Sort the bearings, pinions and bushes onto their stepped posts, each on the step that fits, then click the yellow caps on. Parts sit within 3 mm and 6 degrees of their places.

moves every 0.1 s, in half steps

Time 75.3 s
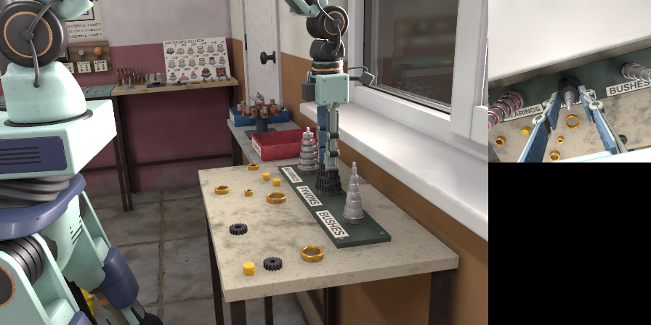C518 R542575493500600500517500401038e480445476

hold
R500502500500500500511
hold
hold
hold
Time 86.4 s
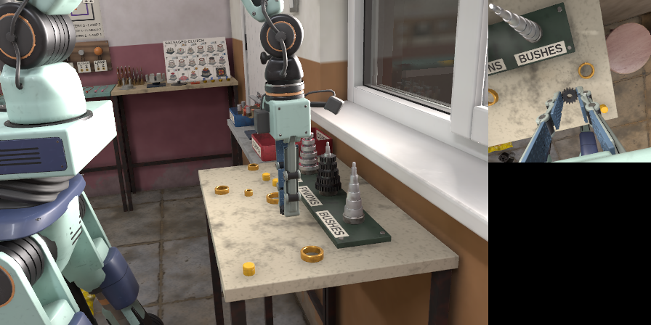C518 R518576442500600499517499401029e470432448

R542464586
R542464586
R540462588
R539462587
R542462586
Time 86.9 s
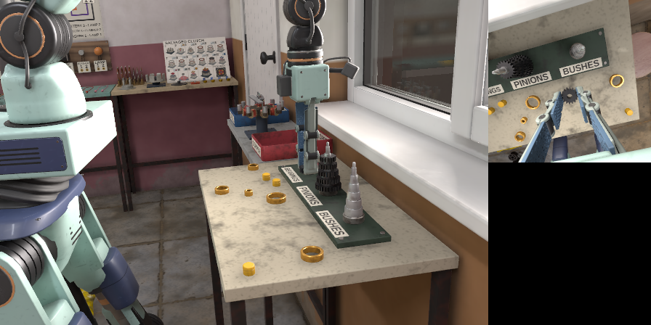C518 R529565466500600499517499401029e469431461

R542464586
R542466586
R540470585
R541476584
R534492566
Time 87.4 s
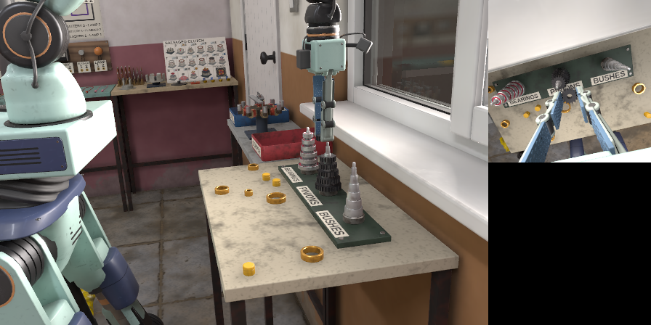C518 R540558487500600499517499401029e471435471

R523506546
R511508523
hold
hold
hold
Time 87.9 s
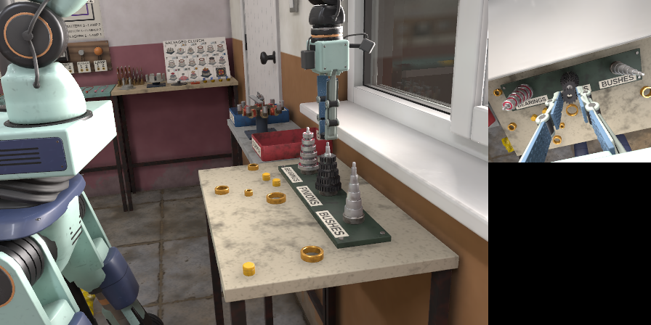C518 R543559494500600500517500401029e474438474

hold
hold
R500514500
R500528500
R500532500
R500524500
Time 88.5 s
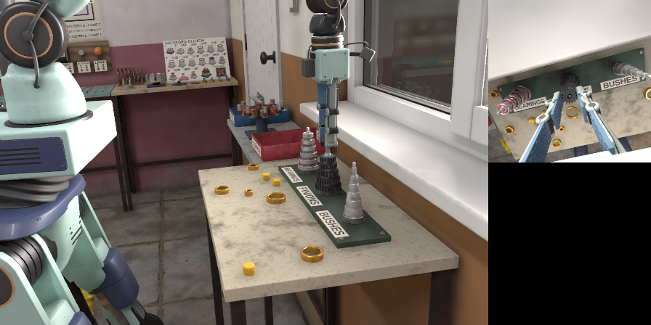C518 R543563494500600500517500401029e475440475

R500520500
R500520500
R500512500
hold
hold
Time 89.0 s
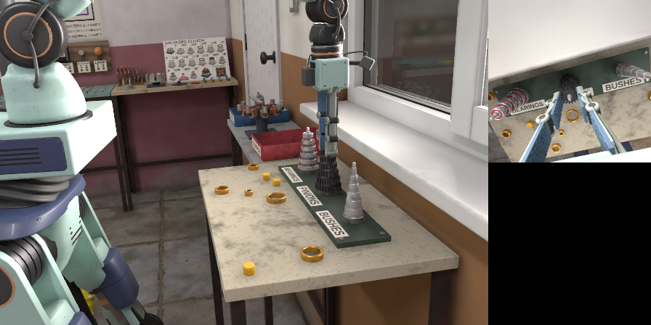C518 R543567494500600500517500401029e477441475

R500500500500500500512
hold
hold
hold
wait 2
R497490500
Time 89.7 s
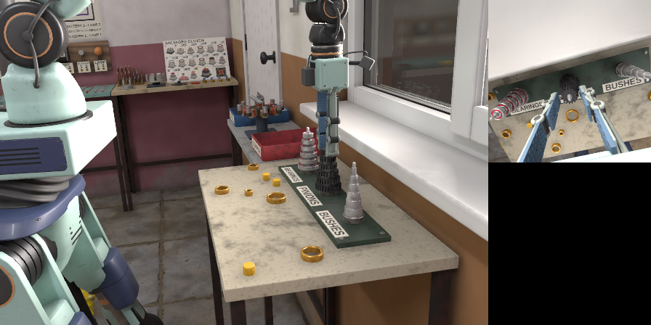C518 R543567494500600500517500401041e477441475

R493472500
R478468499
R456480500
R440502501
R433530501
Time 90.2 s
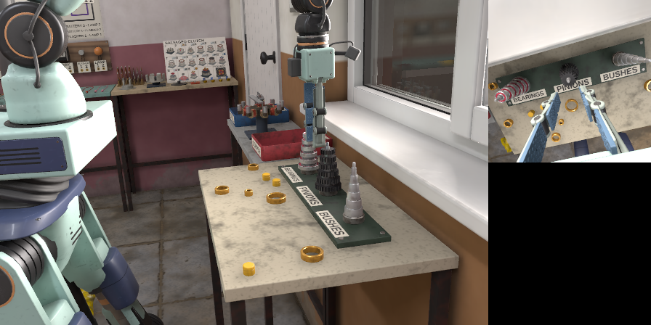C518 R534562494501600500517500401041e470434474

R433556501499500502520
R436570501
R443574501
R448574500
R460566501
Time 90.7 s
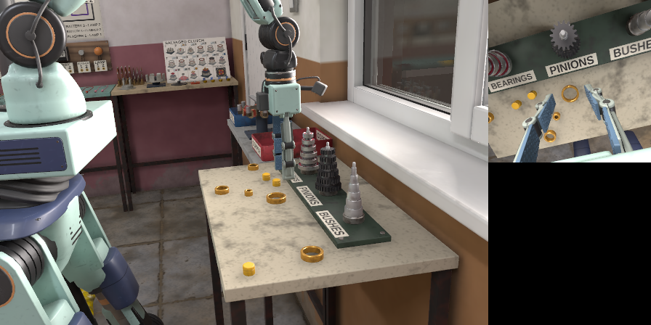C518 R517581494500600499517499401061e472437478

R474554501
R487534501
R496514499
hold
hold
